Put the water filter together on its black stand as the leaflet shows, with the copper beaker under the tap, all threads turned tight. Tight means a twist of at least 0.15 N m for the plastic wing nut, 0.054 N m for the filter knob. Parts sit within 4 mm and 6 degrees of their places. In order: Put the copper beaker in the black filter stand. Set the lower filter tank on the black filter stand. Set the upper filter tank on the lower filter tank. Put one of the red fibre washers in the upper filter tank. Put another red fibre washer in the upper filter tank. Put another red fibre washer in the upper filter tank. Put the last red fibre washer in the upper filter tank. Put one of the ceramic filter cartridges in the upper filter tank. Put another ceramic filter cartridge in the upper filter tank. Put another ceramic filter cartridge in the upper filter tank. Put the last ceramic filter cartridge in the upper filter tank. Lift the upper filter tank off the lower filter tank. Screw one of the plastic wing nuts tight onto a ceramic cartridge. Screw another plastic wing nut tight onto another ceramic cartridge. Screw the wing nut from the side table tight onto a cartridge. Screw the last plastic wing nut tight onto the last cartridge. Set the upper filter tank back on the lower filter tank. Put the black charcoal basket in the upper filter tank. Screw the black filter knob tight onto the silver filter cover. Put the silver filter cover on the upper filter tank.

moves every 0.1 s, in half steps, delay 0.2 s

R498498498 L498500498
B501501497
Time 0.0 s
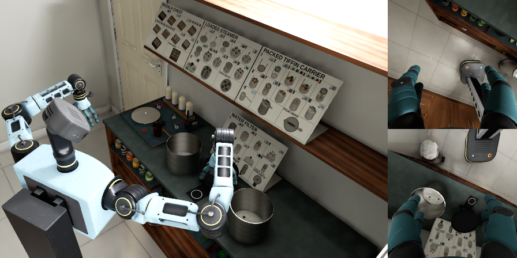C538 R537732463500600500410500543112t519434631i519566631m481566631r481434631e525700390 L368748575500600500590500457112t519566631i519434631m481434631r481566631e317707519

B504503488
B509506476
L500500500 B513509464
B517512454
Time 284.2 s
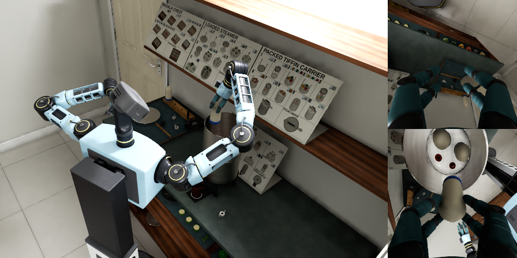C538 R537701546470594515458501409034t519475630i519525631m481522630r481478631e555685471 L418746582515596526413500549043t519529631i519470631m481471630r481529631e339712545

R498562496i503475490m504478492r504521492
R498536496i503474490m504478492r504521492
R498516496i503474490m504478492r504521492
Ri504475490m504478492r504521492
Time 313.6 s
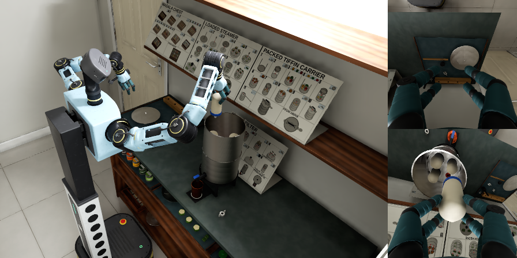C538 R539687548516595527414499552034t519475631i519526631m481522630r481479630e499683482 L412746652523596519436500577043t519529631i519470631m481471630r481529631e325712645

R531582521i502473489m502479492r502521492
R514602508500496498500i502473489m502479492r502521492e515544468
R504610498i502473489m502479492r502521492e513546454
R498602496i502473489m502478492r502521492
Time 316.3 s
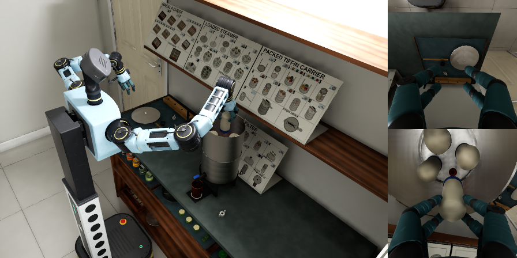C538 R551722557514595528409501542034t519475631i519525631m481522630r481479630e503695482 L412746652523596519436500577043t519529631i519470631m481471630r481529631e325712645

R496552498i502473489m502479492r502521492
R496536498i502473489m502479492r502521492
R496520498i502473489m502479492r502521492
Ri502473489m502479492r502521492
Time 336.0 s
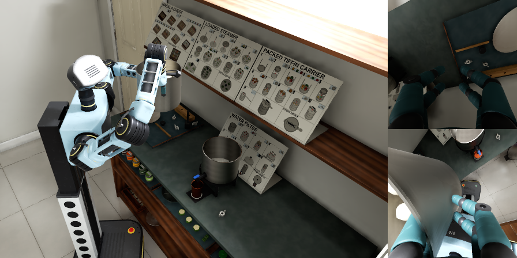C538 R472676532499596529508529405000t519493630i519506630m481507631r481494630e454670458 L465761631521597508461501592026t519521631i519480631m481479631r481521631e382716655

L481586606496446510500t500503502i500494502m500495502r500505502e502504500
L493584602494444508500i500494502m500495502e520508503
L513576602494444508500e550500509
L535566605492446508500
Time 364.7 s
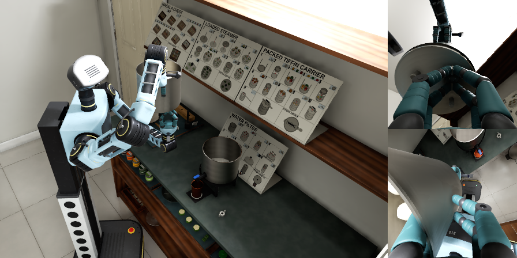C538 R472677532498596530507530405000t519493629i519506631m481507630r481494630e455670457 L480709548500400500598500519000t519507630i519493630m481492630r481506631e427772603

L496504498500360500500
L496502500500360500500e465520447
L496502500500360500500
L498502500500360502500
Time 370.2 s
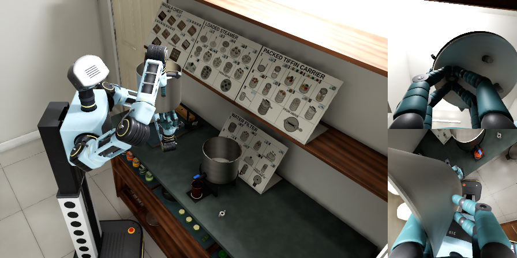C538 R472677532498595530507530405000t519493629i519506631m481507630r481494630e455670457 L480709548500400500439500579000t519507630i519493630m481492630r481506631e448746615

L498504498502358500500
L498504500502358500500
L498504500500358500500e482530491
L496504500500358500500
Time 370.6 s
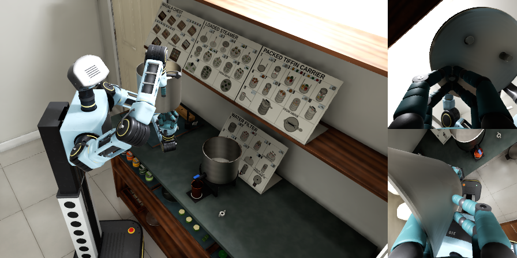C538 R472677532498596529507530405000t519493629i519506631m481507630r481494630e455670458 L480709548500400500402500517000t519507630i519493630m481492630r481506631e445750615

L496504500500358500500
L498504500502358500500e478530489
L498504500502356500500
L498504498502356500500
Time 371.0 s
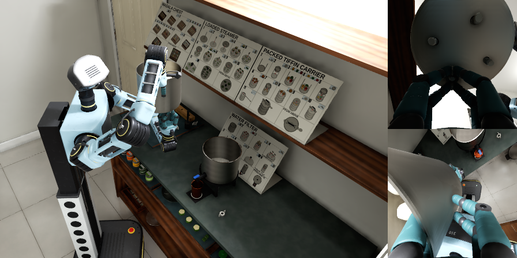C538 R472677532498596530507530405000t519493629i519506631m481507630r481494630e455670457 L480709548500400500420500440000t519507630i519493630m481492630r481506631e442756614

L498504500500356500500e476532485
L498504500500358500500
L498504500500358500500
L496504500500358500500e473532479
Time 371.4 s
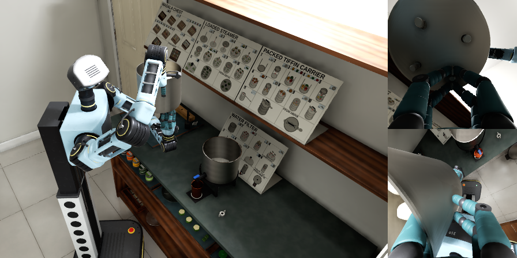C538 R472677532498596529507529405000t519493629i519506631m481507630r481494630e455670457 L480709548500400500490500400000t519507630i519493630m481492630r481506631e438761612

L496504500500358500500
L496504500500358500500
L498504500500358502500e469532473
L498504498500358502500
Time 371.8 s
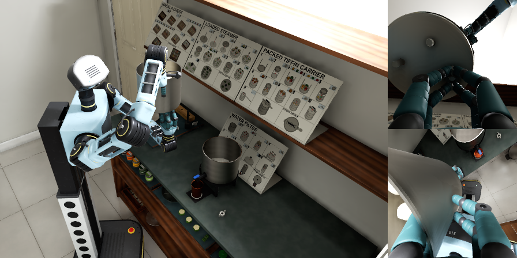C538 R472677532498596530507530405000t519493629i519506631m481507630r481494630e455670458 L480709548499400500566499425000t519507630i519493630m481492630r481506631e434766608

L498504500500358502500
L496504500502358500500
L496504500502356500500e465528461
L496504500500356500500
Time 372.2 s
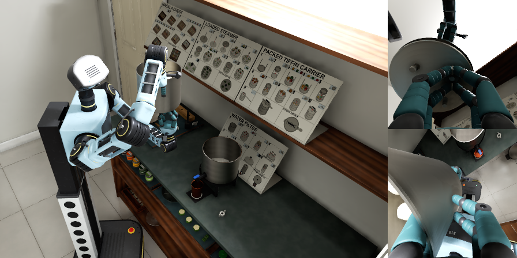C538 R472677532498596530507530405000t519493629i519506631m481507630r481494630e455670458 L480709548500400500600500497000t519507630i519493630m481492630r481506631e428771603

L498504500500358500500
L498504500500358500500e463522449
L498504498500358502500
L498504500500358500500
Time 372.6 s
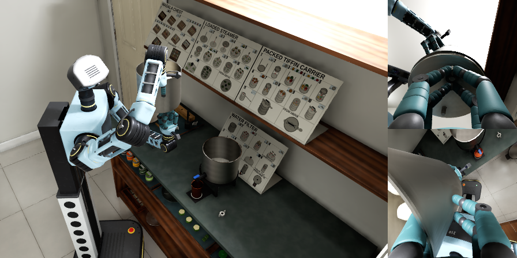C538 R472677532498596529507530405000t519493629i519506631m481507630r481494630e455670458 L480709548499400500570500571000t519507630i519493630m481492630r481506631e422776596

L498504500500358500500e466512439
L496504500500364500500
L498504500500402502500
hold
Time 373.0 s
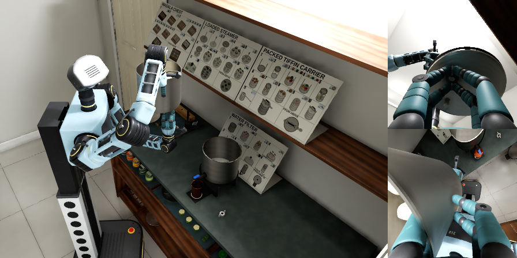C538 R472677532498596529507529405000t519493629i519506631m481507630r481494630e455670458 L480709548499400500496500600000t519507630i519493630m481492630r481506631e416779587

L498504500
L498504500500496500500
hold
hold
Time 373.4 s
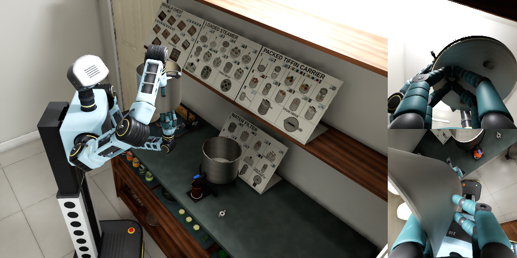C538 R472677532498596529507529405000t519493629i519506631m481507630r481494630e455670458 L480709548500400500455500589000t519507630i519493630m481492630r481506631e412780581

L496496500
L496492500500506500500
L496490500500548500500e519496527
L496494500500596500500e531494549
R496490500512498502500 L496496500500632500500
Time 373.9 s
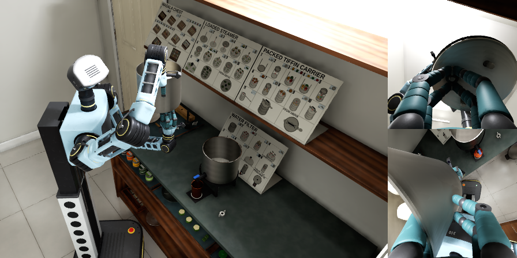C538 R472676532498596529507530405000t519493629i519506631m481507630r481494630e455670458 L480709548500400500455500589000t519507630i519493630m481492630r481506631e413780581

L498498500500646500500
L498498500500648500500t501487493i499521487m499521488r499478486e542480561
R496492498510500500500 L496498500502650500500i499521487m499521488r499478486
L496498500502650500500i499521488m499521489r499478487
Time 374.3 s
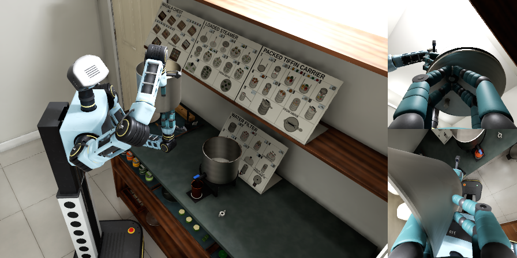C538 R472676532498595531507531405000t519493629i519506631m481507630r481494630e455670457 L480708548500400500518500598000t519507630i519493630m481492630r481506631e418779590

L496498500502650500500
L496498500500650500500e543466545
L496500500500650500500i499521488m499521488r499478487
L496498500500650500500
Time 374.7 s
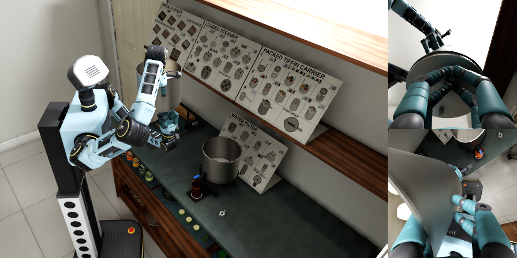C538 R472676532498595531507531405000t519493629i519506631m481507630r481494630e455670457 L480708548500400500587500549000t519507630i519493630m481492630r481506630e424775599

L496498498500650500500e539464535
L496498498500650500500
L496498498500650500500
L496498500500650500500
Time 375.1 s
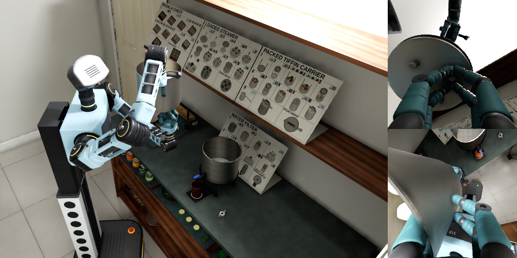C538 R472676532498595531507531405000t519493629i519506631m481507630r481494630e455670457 L480708548500400500593500464000t519507630i519493630m481492630r481506630e430769606

L496498500500650500500e533462521
L496498500500650500500
L496498498500650500500
L496498498500650500500e530464511
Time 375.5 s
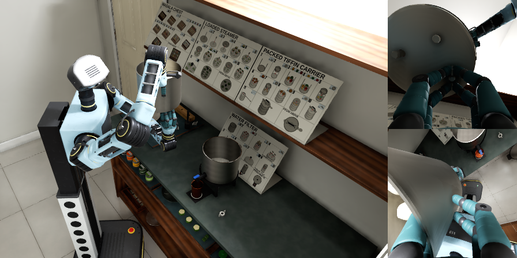C538 R472676532498595531507531405000t519493629i519506631m481507630r481494630e455670457 L480708548501400500532500405000t519507630i519493630m481492630r481506630e436763611

L496498498500650500500
L496498500500650500500
L496498500500650500500e526466505
L496498500498652500500
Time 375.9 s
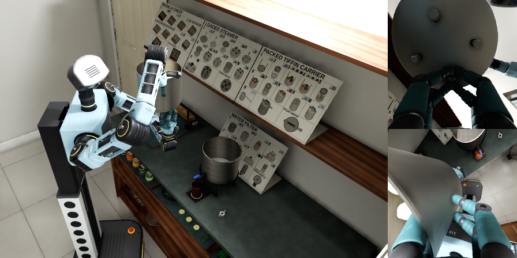C538 R472676532498595531507531405000t519493629i519506631m481507630r481494630e455670457 L480708548500400499447500415000t519507630i519493630m481492630r481506630e440757614

L496498498500652500500
L496498498500650500500e524468501
L496498498500650500500
L496498498500650502500
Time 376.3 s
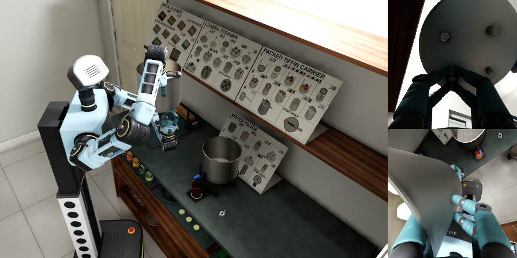C538 R472676532498595531507531405000t519493629i519506631m481507630r481494630e455670457 L480708548500400500401500487000t519507630i519493630m481492630r481506630e444752615

L496498500500642502500e518472501
L496498500500602500500
L496498500500554500500
L496498498
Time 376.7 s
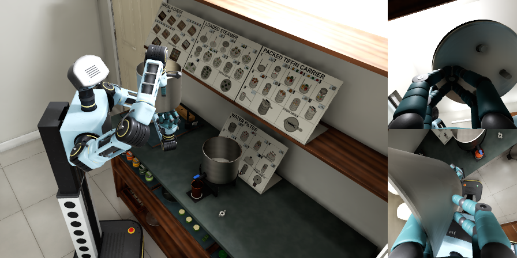C538 R472676532498595531507531405000t519493629i519506631m481507630r481494630e455670457 L480708548500400500426500567000t519507630i519493630m481492630r481506630e447747615

L496498498500504500500
hold
hold
hold
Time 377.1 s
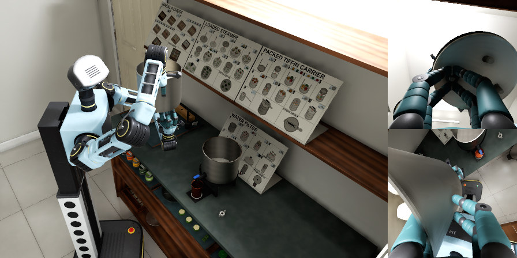C538 R472676532498595531507531405000t519493629i519506631m481507630r481494630e455670457 L480708548500400500444500583000t519507630i519493630m481492630r481506630e448745615

L496504500
L496510500500492500500
L496510498500454500500
L496508498500410500500
L496504500500376500500e486524496
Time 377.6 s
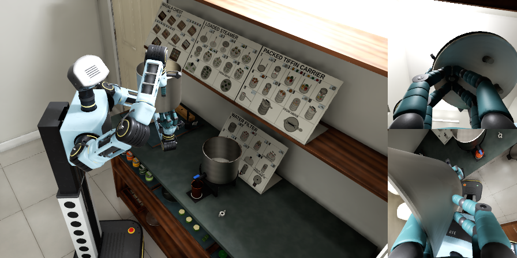C538 R472676532498595531507531405000t519493629i519506631m481507630r481494630e455670457 L480708548500400500443500582000t519507630i519493630m481492630r481506630e448745615

L496504500500362500500
L496504500500358500500
L498504498500356500500e482530493
L498504500500356500500
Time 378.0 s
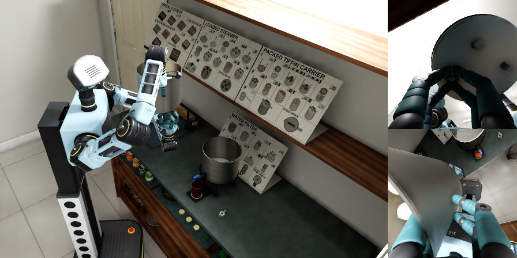C538 R472677532498595530507530405000t519493629i519506631m481507630r481494630e455670457 L480709548500400500407500537000t519507630i519493630m481492630r481506631e446749615

L498504500500356500500
L496504500500356500500e480530491
L496504500500356500500
L496504500500356500500
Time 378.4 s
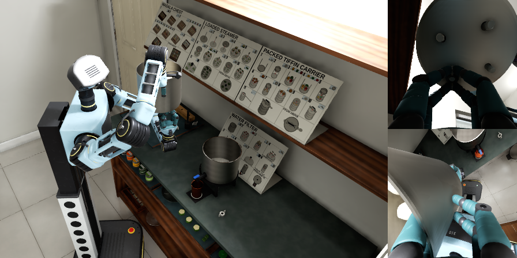C538 R472677532498595530507530405000t519493629i519506631m481507630r481494630e455670457 L480709548500400500410500456000t519507630i519493630m481492630r481506631e443754614

L498504500500356500500
L498504500500356500500e476530485
L498504500502358500500
L498504498502358500500
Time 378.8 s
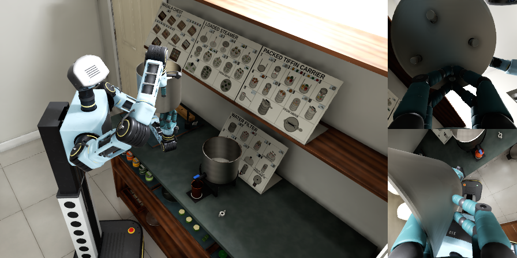C538 R472677532498595530507531405000t519493629i519507631m481507630r481494630e455670457 L480709548500400500471500404000t519507630i519493630m481492630r481506631e439759612

L496504500500358500500t499488494m500522488
L496504500500356500500e471534475
L496504500500356500500
L498504500500356500500
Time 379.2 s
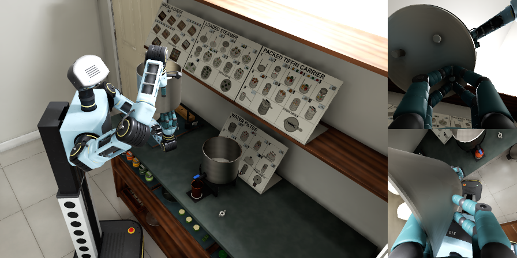C538 R472677532498595530507530405000t519493629i519506631m481507630r481494630e455670457 L480709548500400500551500414000t519507630i519493630m481492630r481506631e435765609

L498504498500356500500e469532469
L498504498500356500500
L496504500500356502500
L496502500500356502500
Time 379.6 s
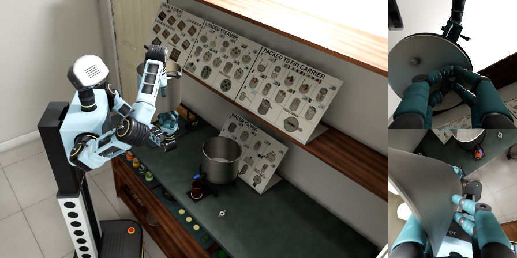C538 R472677532498595530507530405000t519493629i519507631m481507630r481494630e455670457 L480709548499400500598499479000t519507630i519493630m481492630r481506631e429770605

L496502500500356502500e463526457
L496504500500358500500
L498504498502358500500
L498504498500358500500
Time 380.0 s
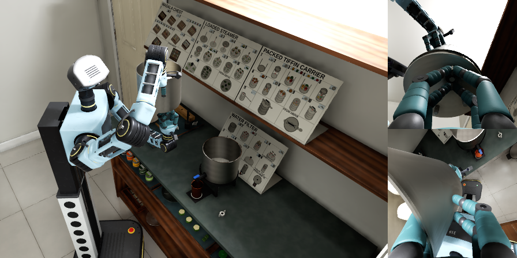C538 R472677532498595530507530405000t519493629i519507631m481507630r481494630e455670457 L480709548500400500581500558000t519507630i519493630m481492630r481506631e423775598

L498502498500356500500e464516441
L496502500500356500500
L496502500500364502500
L498504500500402502500
